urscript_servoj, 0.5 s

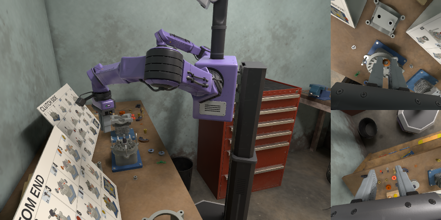R joints 122 73 84 112 -17 -141 73, 419 -329 318, 0 0 -100, -39 92 0, 42. L joints 153 65 25 114 -44 -93 -64, 446 352 187, 1 1 -100, 82 -57 0, 16. Torso joints 785. Base. Camera 1 1001 534, 27 -90 -34, -96 -28 -1
servoj([2.1350, 1.2784, 1.4612, 1.9552, -0.3003, -2.4529, 1.2666]) # right
rq_move(142) # right
servoj([2.6766, 1.1407, 0.4330, 1.9879, -0.7694, -1.6202, -1.1169]) # left
rq_move(211) # left
set_torso([0.785])
set_base([0.000, 0.000, 0.0000])

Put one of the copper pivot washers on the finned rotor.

servoj([2.1345, 1.2772, 1.4617, 1.9552, -0.3021, -2.4515, 1.2664]) # right
servoj([2.7184, 1.1925, 0.4461, 2.3043, -0.8346, -1.6008, -1.2158]) # left
rq_move(221) # left
set_base([0.000, 0.000, 0.0003])
